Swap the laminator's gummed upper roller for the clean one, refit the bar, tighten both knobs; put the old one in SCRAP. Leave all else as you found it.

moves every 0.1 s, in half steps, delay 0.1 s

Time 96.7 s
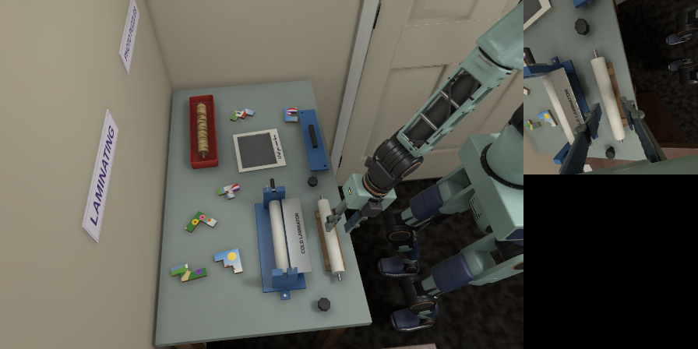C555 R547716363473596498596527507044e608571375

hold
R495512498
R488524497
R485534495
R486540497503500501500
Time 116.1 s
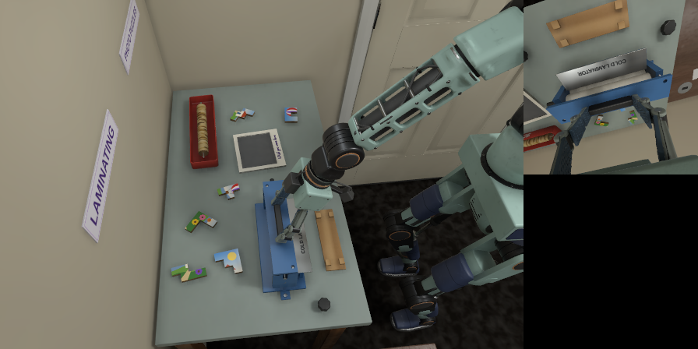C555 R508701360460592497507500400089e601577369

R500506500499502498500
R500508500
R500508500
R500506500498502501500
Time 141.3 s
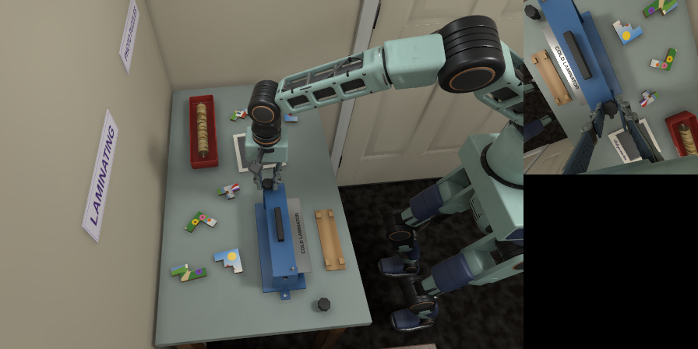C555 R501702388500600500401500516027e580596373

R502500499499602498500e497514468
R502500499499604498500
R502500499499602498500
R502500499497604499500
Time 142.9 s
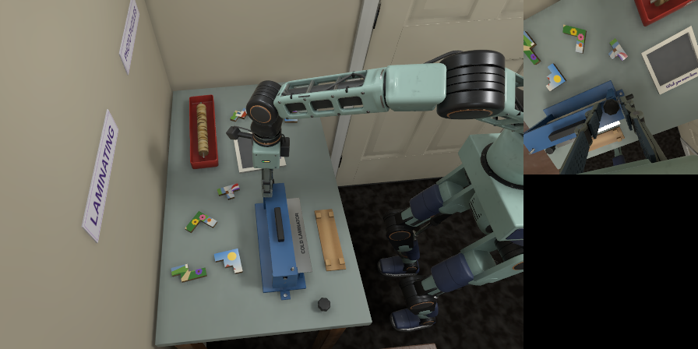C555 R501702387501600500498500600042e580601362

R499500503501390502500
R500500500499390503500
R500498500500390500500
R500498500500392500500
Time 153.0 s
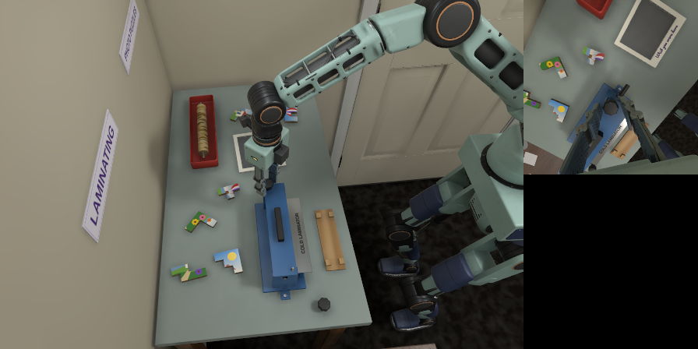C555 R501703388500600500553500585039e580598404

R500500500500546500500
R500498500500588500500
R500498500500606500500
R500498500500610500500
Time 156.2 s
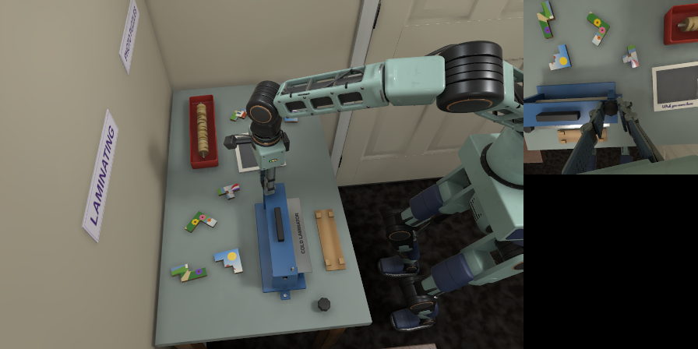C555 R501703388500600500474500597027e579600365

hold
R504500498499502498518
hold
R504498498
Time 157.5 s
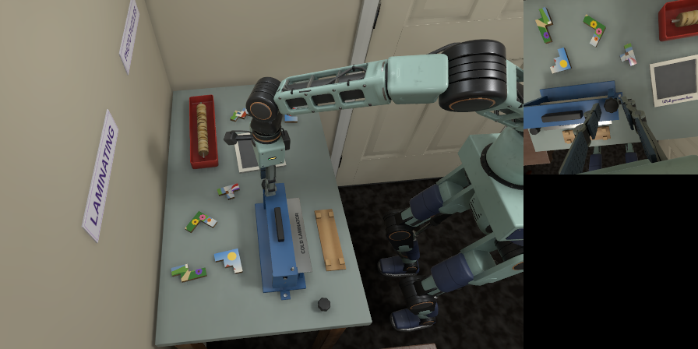C555 R501699388501600500478500598046e580598364

R521450456500468500500
R532448432500446500500
R538452416501422502500
R542460410500406500500e550458479
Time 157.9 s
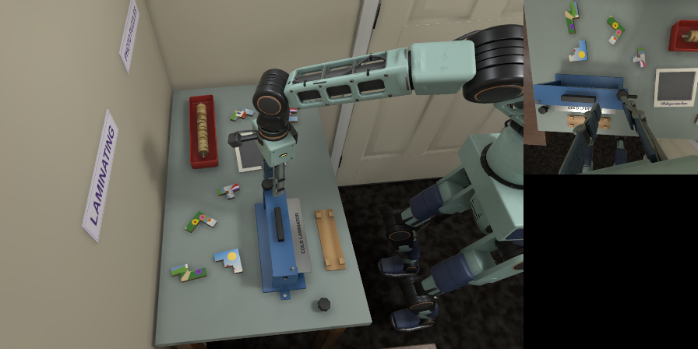C555 R505689379500600500455500589046e587591362

R543468408502398499500
R543476406500394500500
R544484405500394500500
R544494405500394500500
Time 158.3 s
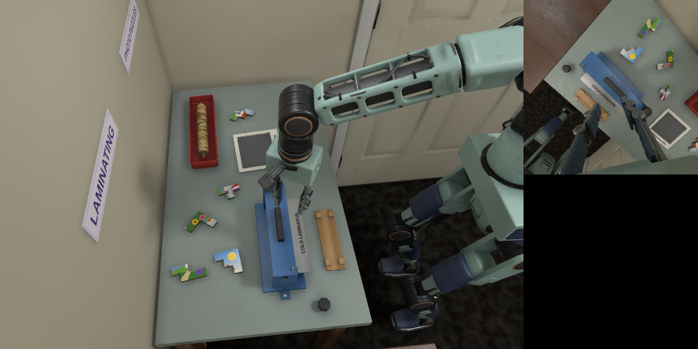C555 R514681358500600500406500534046e598582359

R545508402500392500500
R543520408500394500500
R539536414500394500500
R537552419500394500500
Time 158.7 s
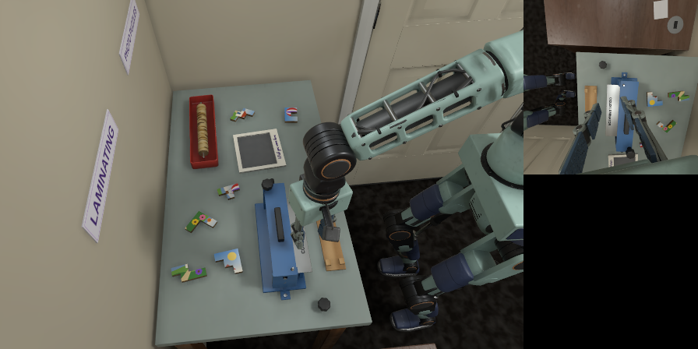C555 R524683337500600501411500454046e604579357

R531572430500394500500
R524582444500394500500
R518592460500392500500
R511592474498398501500
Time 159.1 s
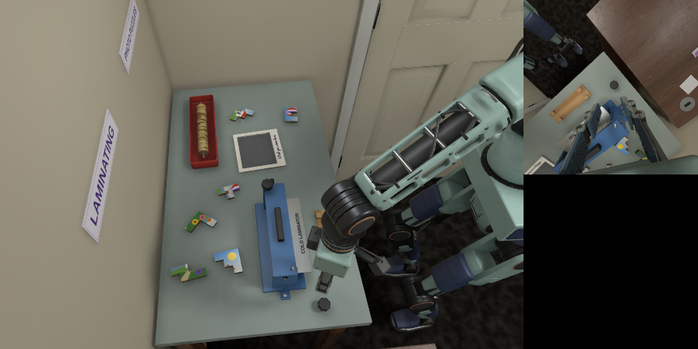C555 R531698322500600501474501404046e600583353

R506584484498408501500
R503568492498422501500
R503546497500444500500
R500526500500466500500
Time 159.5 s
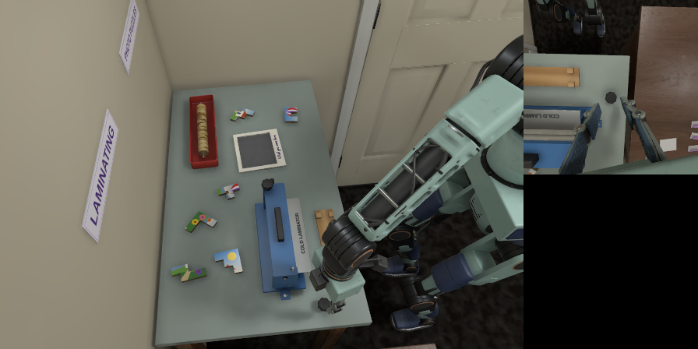C555 R533716317500600500542500409046e592590353

R500510500
hold
R500500500500500500500
hold
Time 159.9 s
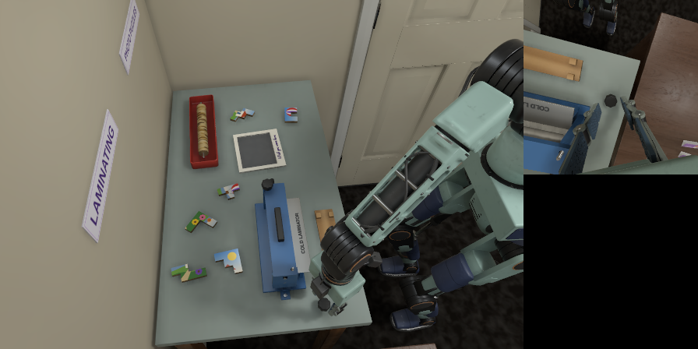C555 R533719317500600500555500417046e590592354

hold
hold
R501510502
R501522502
R500532500
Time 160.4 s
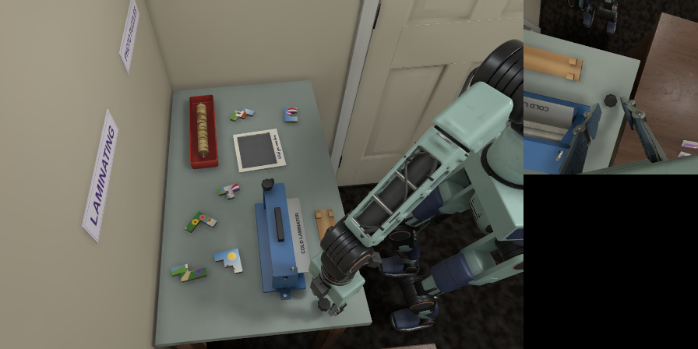C555 R533720317500600500555500417046e590592354

R500536500
R500530500
R500520500
R500510500
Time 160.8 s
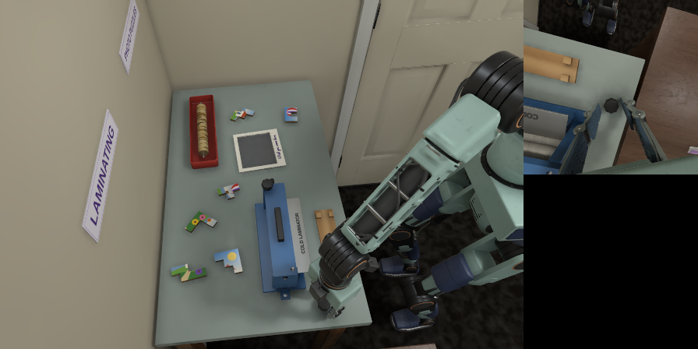C555 R533727318500600500555500417046e587596352

R500502500498500501500
R500500500
hold
hold
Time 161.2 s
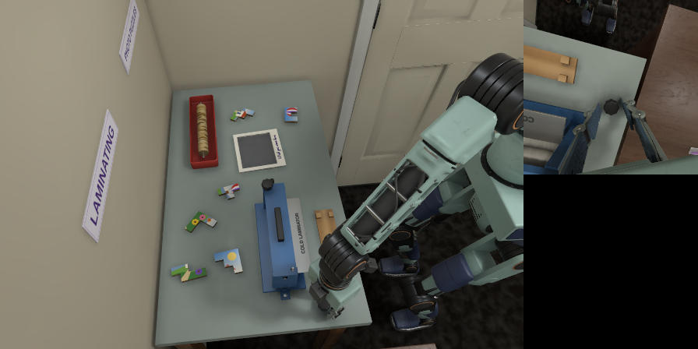C555 R533728318500600500555500417046e587596352

R500500500500500500473
hold
hold
hold
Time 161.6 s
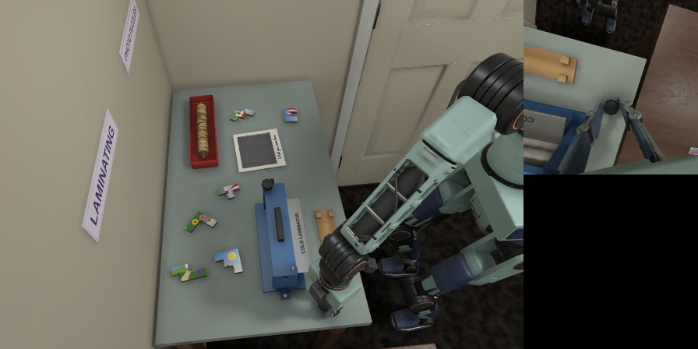C555 R533729318500600500555500417031e587596352

hold
hold
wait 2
R500486500
R500472500501498502500
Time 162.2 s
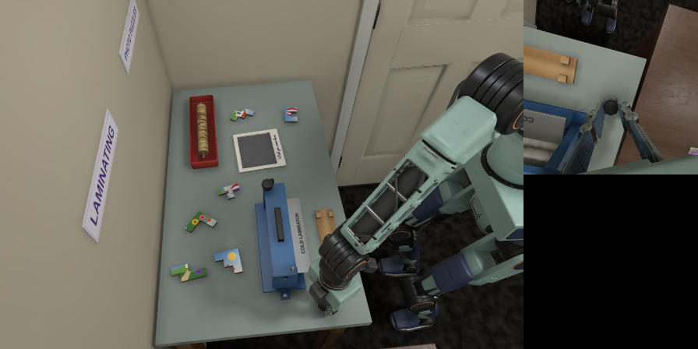C555 R533729318500600500555500417027e587596352

R499462503501484502500
R495458504502464499500
R490456507502438499500
R487458510500414500500
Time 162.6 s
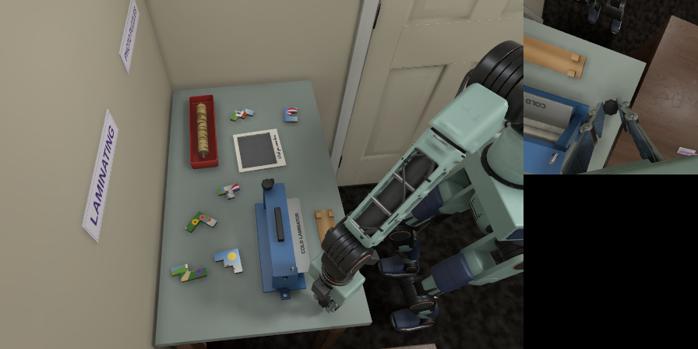C555 R533721318499600500566500425027e589592355

R486460513500398500500
R483462511500390500500
R479462513502386499500
R478464516503386501500
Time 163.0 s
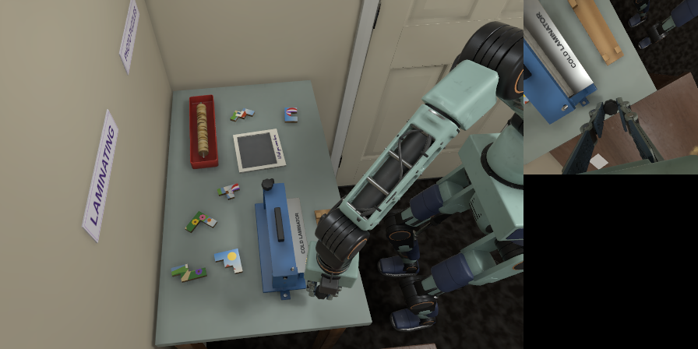C555 R530712320500600499599500490027e587590364

R478466516500386500500
R477466516500386500500
R475468517500386500500
R475470517500388500500
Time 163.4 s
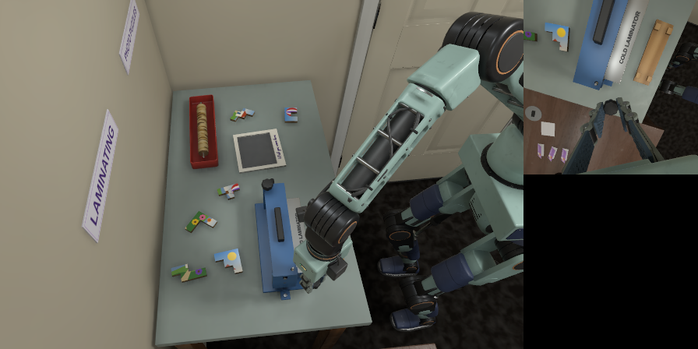C555 R524704324500600500572500570027e584591374

R471472519501388502500
R469474520501388502500
R469482520500396500500
R470492521500408500500
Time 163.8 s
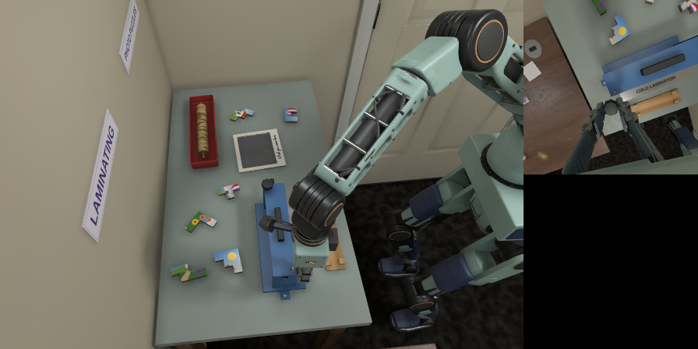C555 R518697328500600500494500600027e580594382

R478504514500434500500
R490512507501458502500
R498512501501480502500
hold
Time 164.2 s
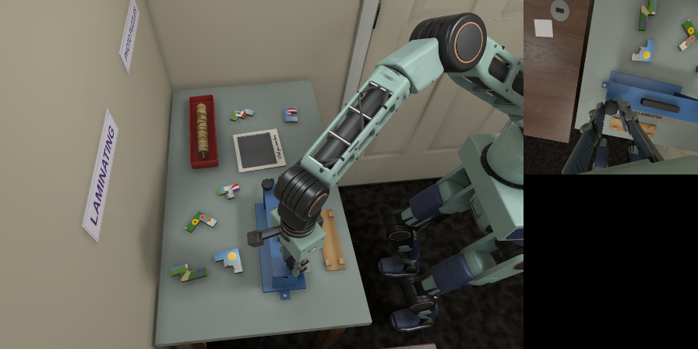C555 R513697331500600500445500583027e577599386

hold
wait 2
R498502501
R500504500
R500508500
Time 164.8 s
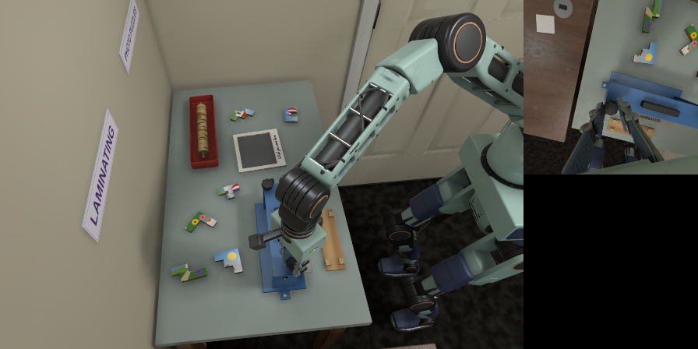C555 R513698331500600500443500582027e577599386

R500510500
R500510500
R500508500
R500512500
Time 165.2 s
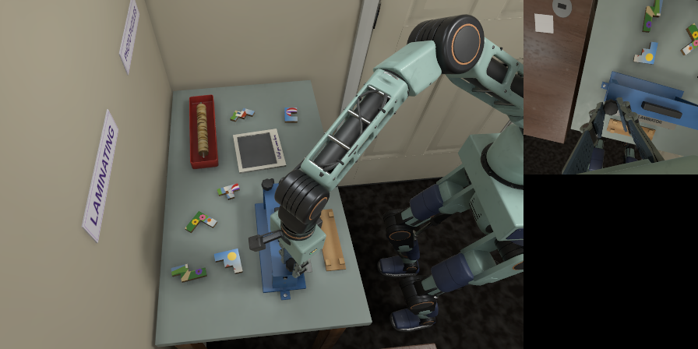C555 R513700331500600500443500582027e576600386

R500516500
R497502499
R500502500
hold
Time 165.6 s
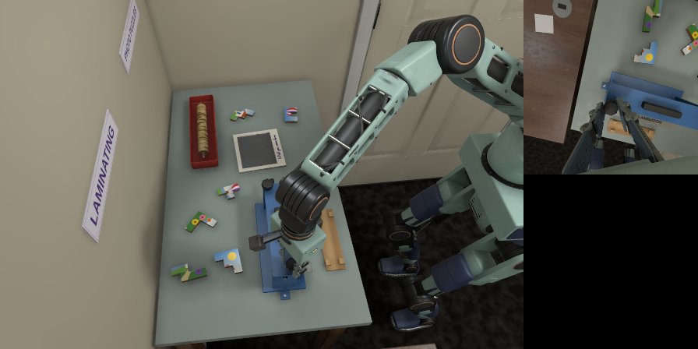C555 R513700331500600500443500582027e576600386

hold
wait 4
R501504502
hold
R501506502
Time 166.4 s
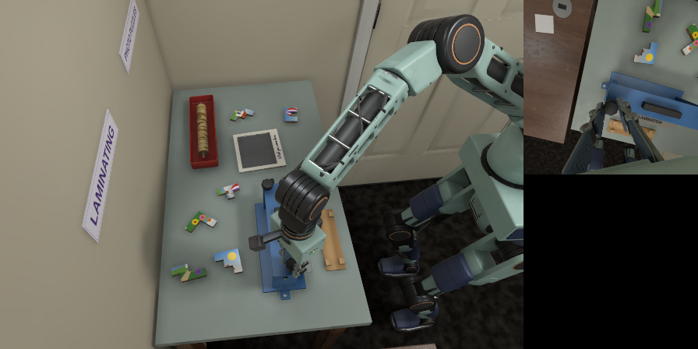C555 R513700331500600500443500582027e576600386

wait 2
R503506501
R502506499
R500506500
R498504501
R498506501
R499506503
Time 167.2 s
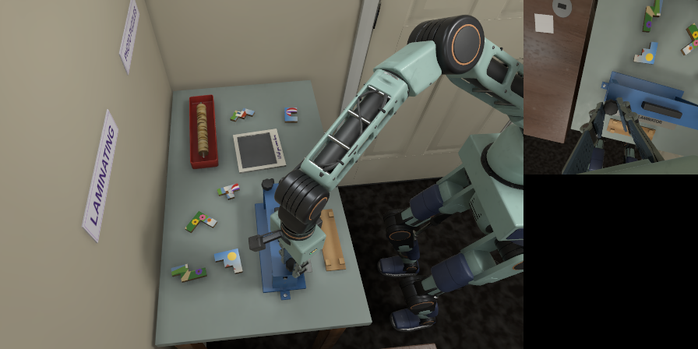C555 R513700331500600500443500582027e576600386

hold
R500504504
hold
R502506504
R503506501
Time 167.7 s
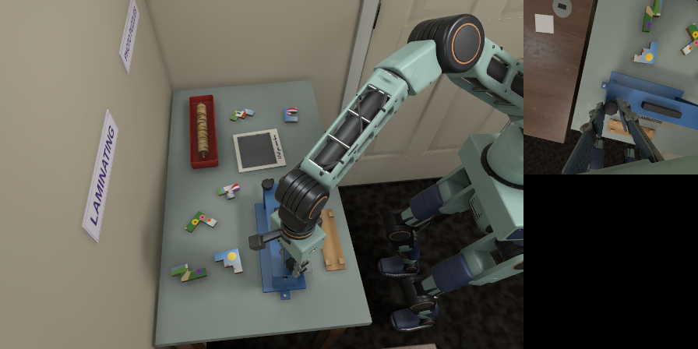C555 R513700331500600500443500582027e576600386

R504506498
hold
R503506497
R502506495
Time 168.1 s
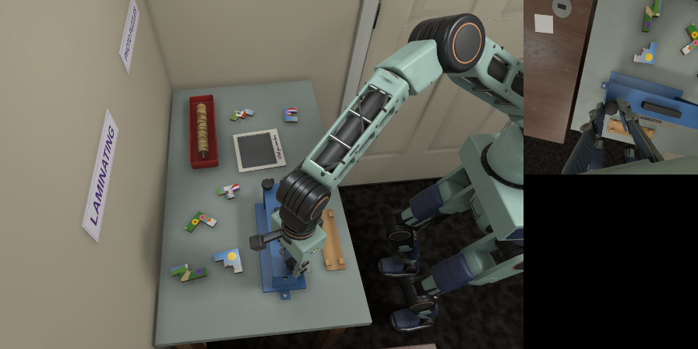C555 R514700331499600500443500582027e576599386

R501504493
R499506492
R498504496
R499504498
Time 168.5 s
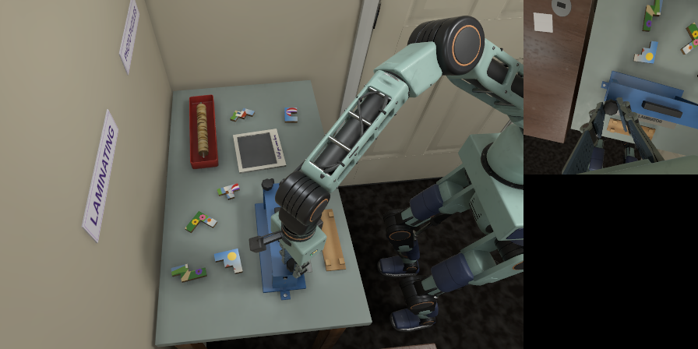C555 R514700331500600501443499582027e576600385

hold
R499506498
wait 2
R495504498
R493504499
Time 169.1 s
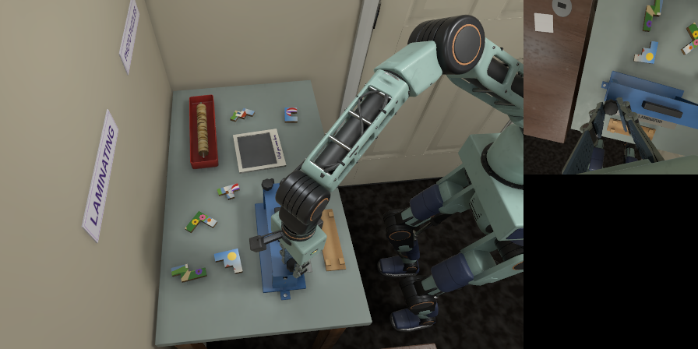C555 R514700331500600500443500582027e576600385

R490506498
hold
R487504501
hold
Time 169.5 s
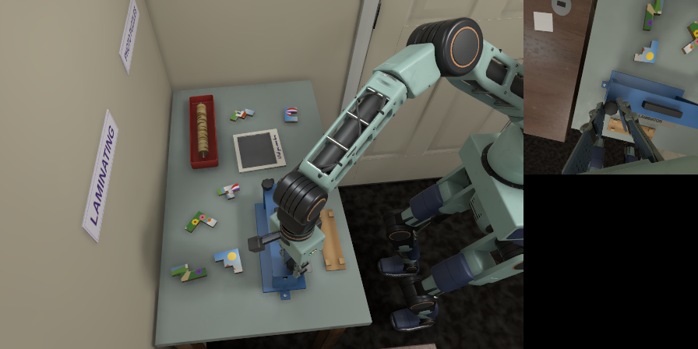C555 R514700331501600500443500582027e576601385

R490504502
R493504503
R497504503
R499504503
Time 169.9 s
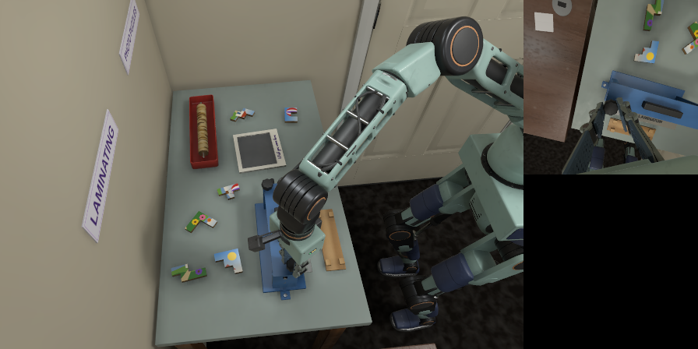C555 R514700331501600500443501582027e576601385

hold
R501506502
hold
hold
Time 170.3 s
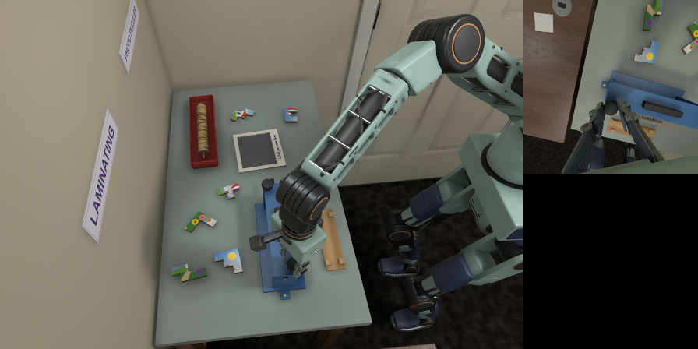C555 R514700331500600500443500582027e576600386

hold
R498502501
R498504501
R500506500
R499506503500500500500
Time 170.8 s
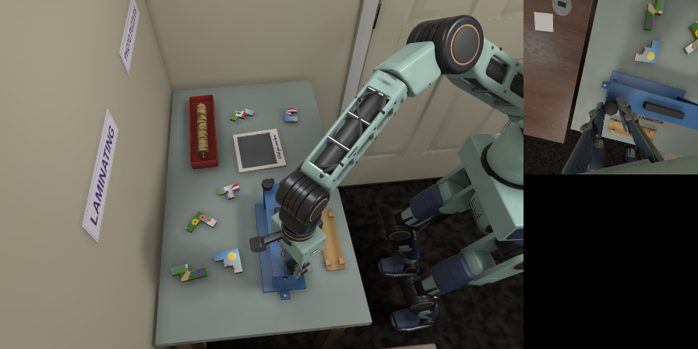C555 R514701331500600500443500582027e576600386

R500504500
R500506500
hold
R500508500
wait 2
R500506500501500497500
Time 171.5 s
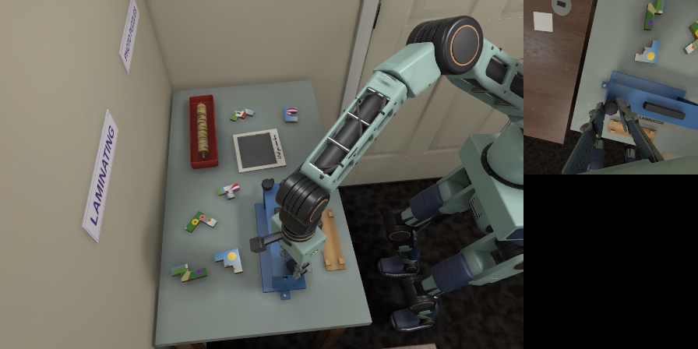C555 R514701331500600500443500582027e576600386

hold
R500500500500500500500
hold
hold
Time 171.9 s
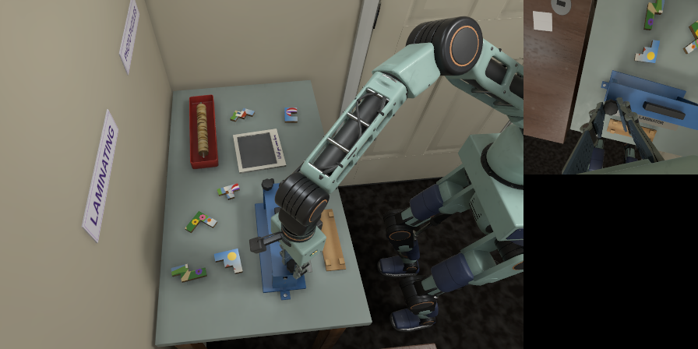C555 R514701331500600500443500582027e576600386

hold
hold
R500500500500508500500
R500500500500544500500
R500500500500582500500
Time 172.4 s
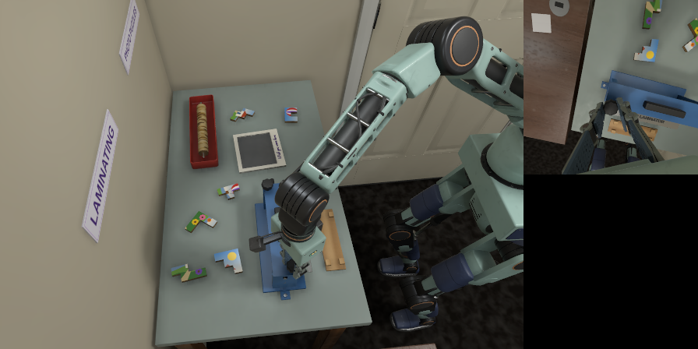C555 R514701331500600500448500586027e576600385

R500500500500600500500
R500500500500602500500
R500500500500604500500
R500500500500602500500
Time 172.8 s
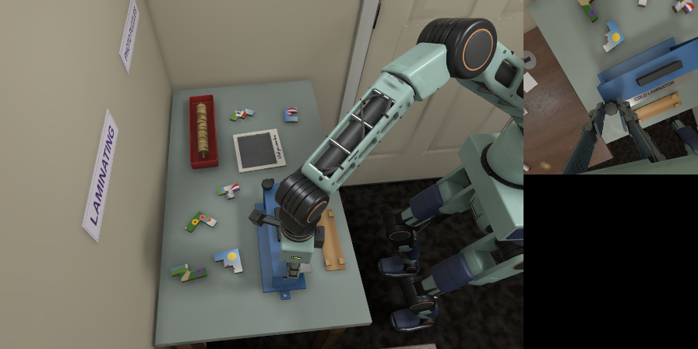C555 R514701331500600500520500598027e578597381

R500500500500604500500
R500500500500602500500
R500500500500604500500
R500500500500604500500
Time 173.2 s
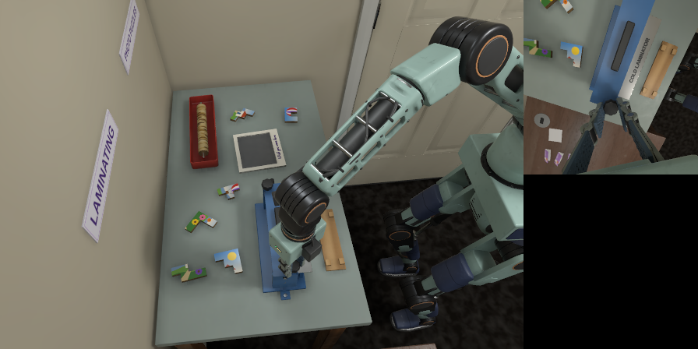C555 R514701331501600501584499555027e581595376

R500500500498604501500
R500500500498602501500
R500500500500602500500
R500500500500604500500
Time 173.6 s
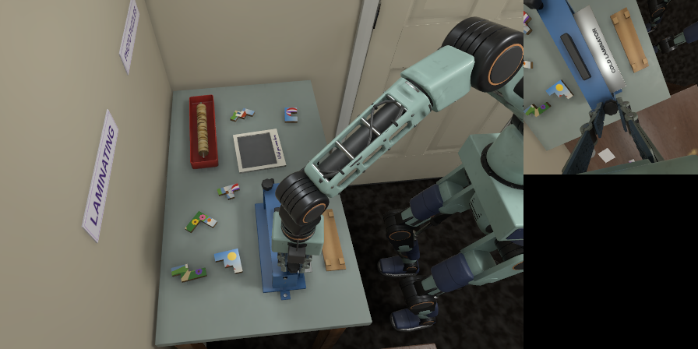C555 R514702331500600500598500480027e583593370

R500500500498606501500
R502500499498602501500
R502500499499604498500
R502500499499602498500
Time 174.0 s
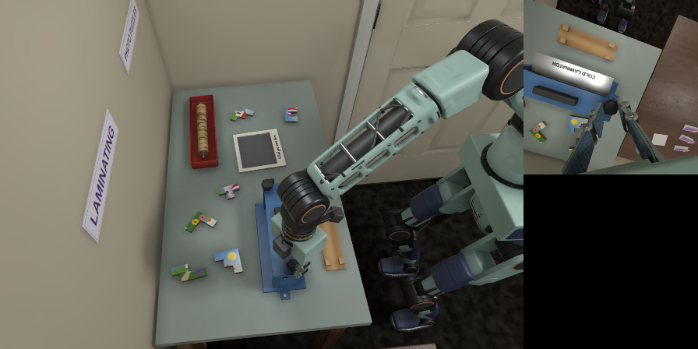C555 R514702331500600500555500416027e586591365

R502500499499604498500
R501500497499606498500
R501500497497604499500
R499500498497602499500
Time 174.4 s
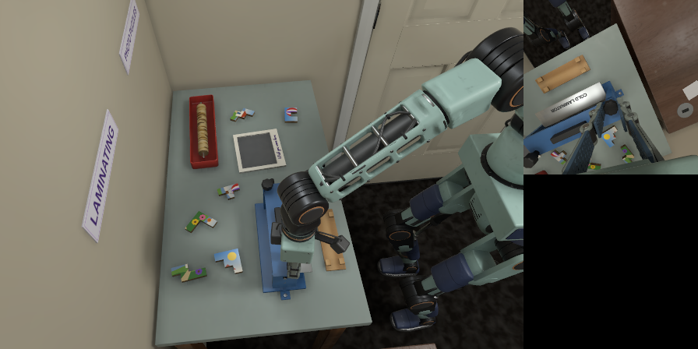C555 R514702331500600501478501402027e588591359

R500500500497602499500
R500500500497604499500
R499500498497604499500
R501500497499604498500
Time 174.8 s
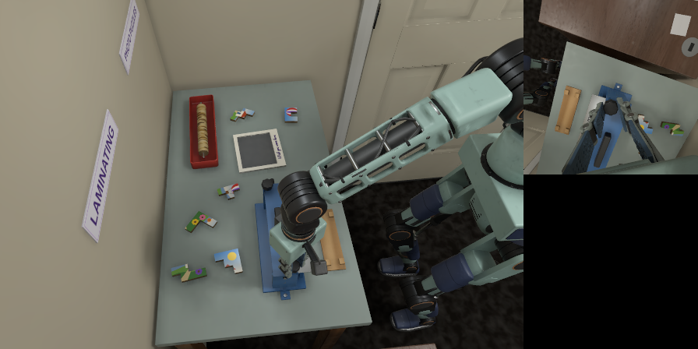C555 R514702331500600500416500446027e590592354

R501500497499604498500
R500500500499602498500
R500500500499602498500
R500500500499604498500
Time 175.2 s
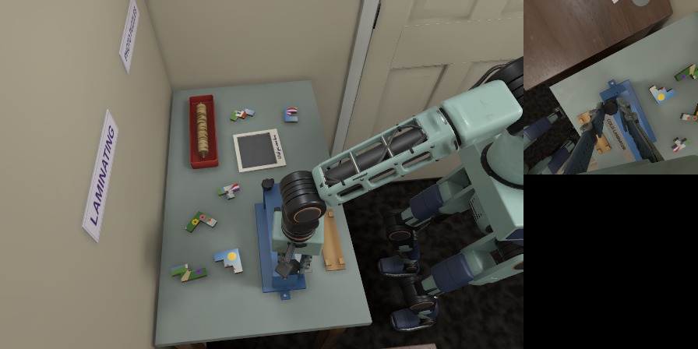C555 R514701331500600500402500521027e592593348

R500500500498604496500
R500500500498604496500
R500500500498602496500
R500500500498594496500
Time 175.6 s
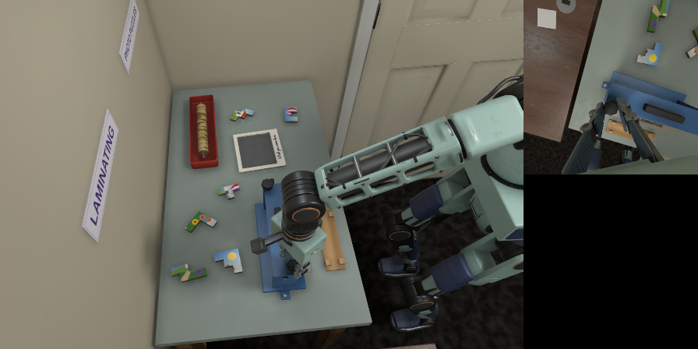C555 R514701331500600500447500585027e594595342

R502500499499560498500
hold
hold
hold
